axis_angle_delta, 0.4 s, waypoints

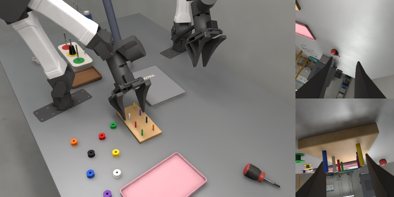R 283 -165 29, 73 -12 -67, 18 98 2, 67. L 336 83 139, 61 -37 -70, 26 93 -26, 40. Camera 790 -563 616, -57 52 -63, 67 74 0

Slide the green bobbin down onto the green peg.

right position: 0.5 0.3 -0.3; rotation: 0.55 -0.83 -0.11 0.8
